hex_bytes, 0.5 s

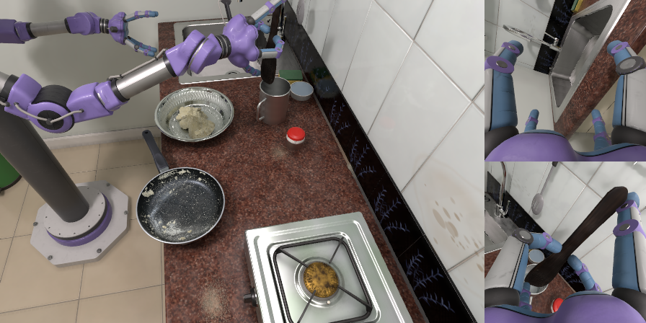R 102 477 853, 77 15 61, 59 18 -79, 24, tips 0 -23 163, 128 0 172, 0 21 163, -139 0 161. L -383 729 1293, 98 20 9, 3 32 -95, 195, tips 0 110 179, 110 0 179, 0 -110 179, -110 0 179. Camera 1634, 1 78 62, 100 -2 0

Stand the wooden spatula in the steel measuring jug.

6E98217F073788F815F4B800800800800800800800800800800800800800800800800800800000800800800800800800800800800800800800
